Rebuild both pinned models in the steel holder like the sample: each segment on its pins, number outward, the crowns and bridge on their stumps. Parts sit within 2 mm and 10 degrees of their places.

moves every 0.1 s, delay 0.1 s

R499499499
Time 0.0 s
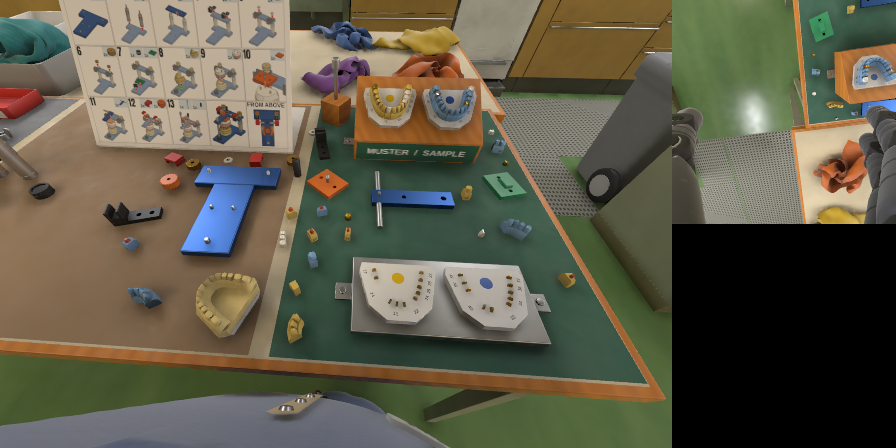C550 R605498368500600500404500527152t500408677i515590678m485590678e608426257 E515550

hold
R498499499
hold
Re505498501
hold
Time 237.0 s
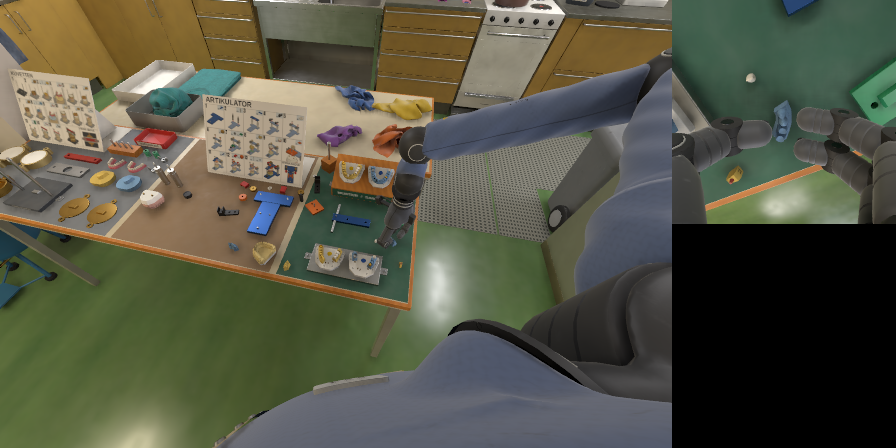C552 R546689381500600499567500574020t500478658i515520660m485520660e639553363 E480552

hold
hold
Rt500505500i500496500m500496500
Rt500506500
Ri500496500m500495500
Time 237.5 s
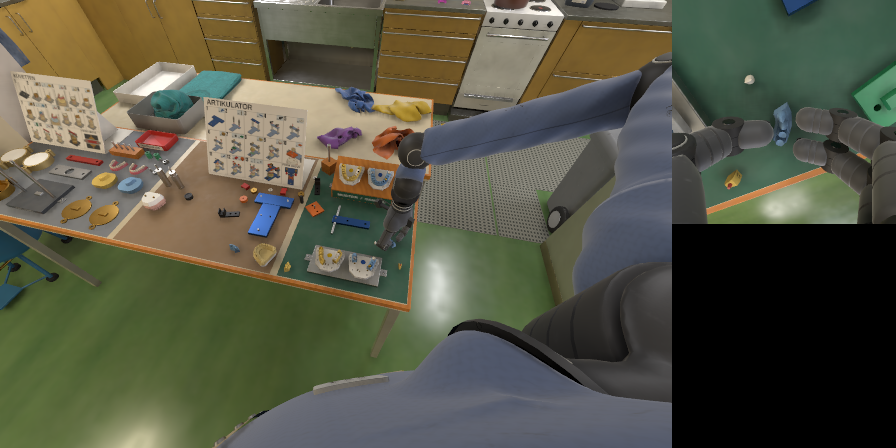C552 R546691381500600500567500574013t500482658i515517660m485518660e639554363 E480552

Rt500504500i500495500m500495500
Rm500495500
Rt500503500i500495500m500495500
Rt500503500i500495500m500495500
Rt500504500i500495500m500495500
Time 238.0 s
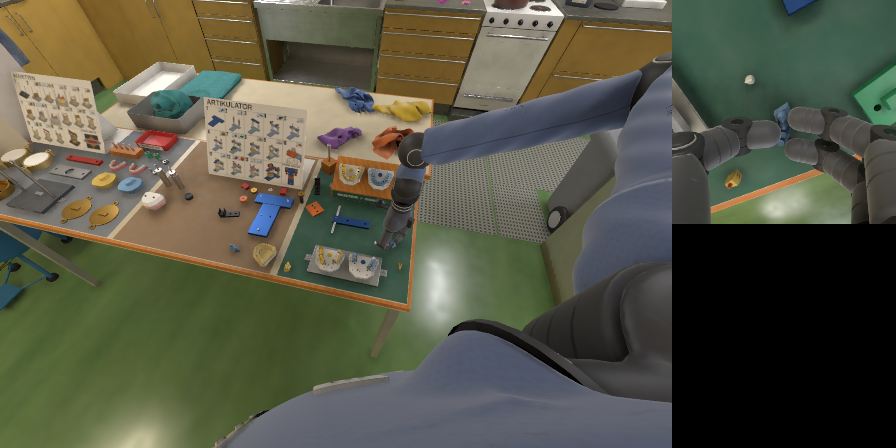C552 R546691381500600500567500574002t500487659i515511660m485510660e639554363 E480552

Rt500504500i500496500
Rt500501499i500499499m500499499
Rt500502497i500498498m500498498
Rt500503497m500497498
Ri500497498m500496498
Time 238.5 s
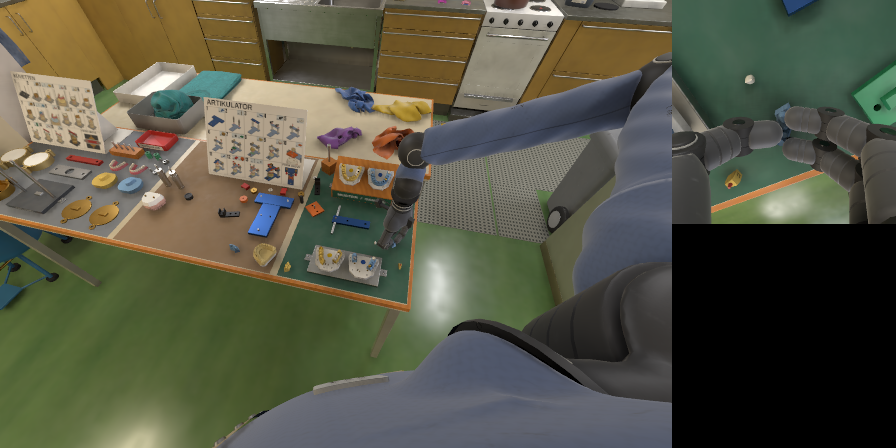C552 R546691381500600500567500574001t500487659i515510660m485510660e639554363 E480552

R500497498500501500500t500504498i500497499
R499491498500503500500
R498485498501506500500
R495484496500514500500
R493485494500524500500
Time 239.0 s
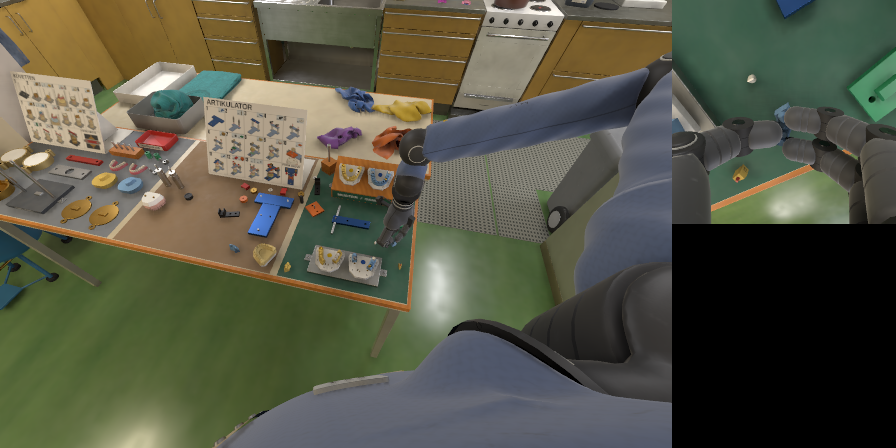C552 R545686380500600500575500566000t500487659i515510660m485510660e640553362 E480552

R491484493500532500500
R489483492499538500500e497495502
R489484490499540500500e495495504
R488486489500540499500e495497504
R489488489499541499500e498503503
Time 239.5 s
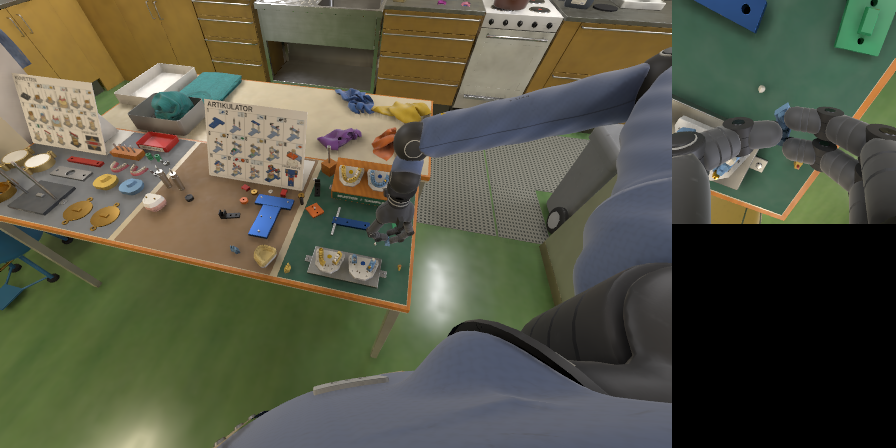C552 R540680376500600500600500503000t500487659i515509660m485510660e638552364 E480552

R488488490499541500500e496499503
R489494488499541500500e494501504
R488494488500541500500
R488498487500540499500
R487496488500540500500
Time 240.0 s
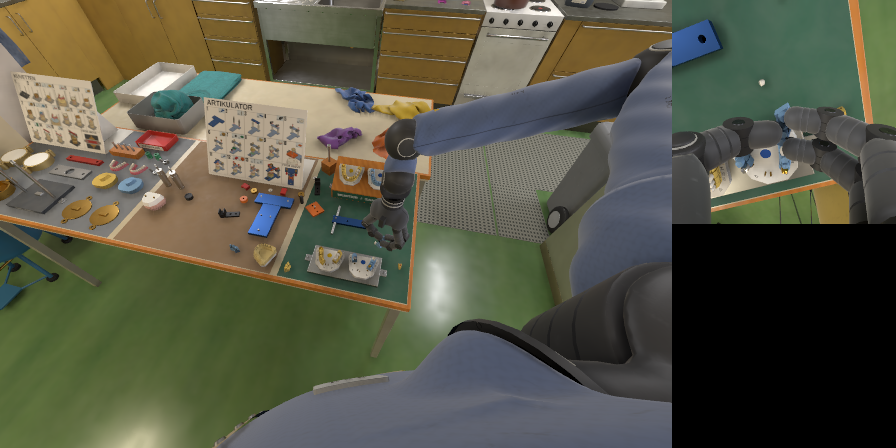C552 R534676370500600500573500432000t500487659i515509660m485510660e633552367 E480552

R488499488499541500500e492503505
R487499487499541500500e491502507
R486498487499541500500e490503507
R487499487499541500500e491505506
R486497488500541500500
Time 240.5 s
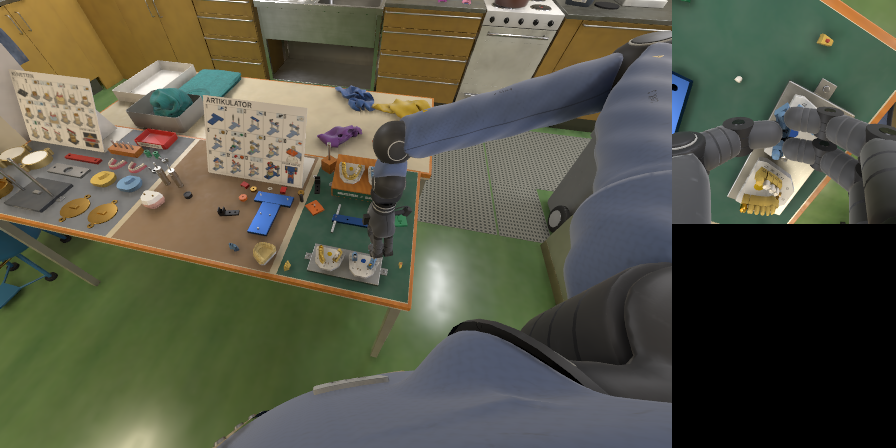C552 R527671364500600500504500400000t500487659i515509660m485510660e627549372 E480552

R485497487500540499500
R485498487499540499500
R485499488499541500500
R484499489499541500500e487504507
R484499489499540500500e484499508
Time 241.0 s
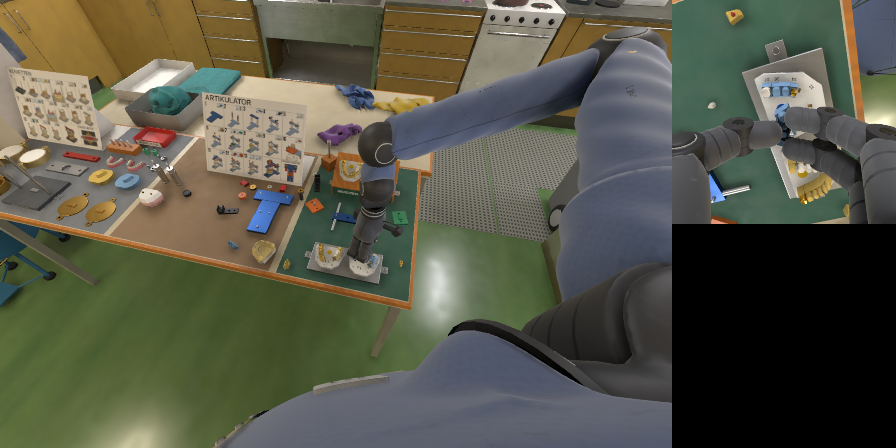C552 R519672358500600500433500426000t500487659i515509660m485510660e618552377 E480552

R486500490500535500500e483489509
R489502491500528500500e486491507
R492505495500518500500e493500503
R497509497500510500500
R499507498
